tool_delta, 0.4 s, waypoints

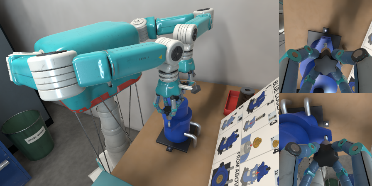R 61 378 458, 0 100 0, -98 0 -20, 30, tips 0 -21 123, 22 0 123, 0 23 123, -22 0 123. L 145 379 611, 0 100 0, 90 0 44, 30, tips 0 22 122, 22 0 122, 0 -21 122, -22 0 122. Base. Camera 596, -6 54 84, 99 12 0

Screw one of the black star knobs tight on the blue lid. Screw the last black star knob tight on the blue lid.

R500500511500500500486t500525486i465500478m502467479r532500479 L500500510500500500486t500479489i470501481m499529483r531501481 B500500500
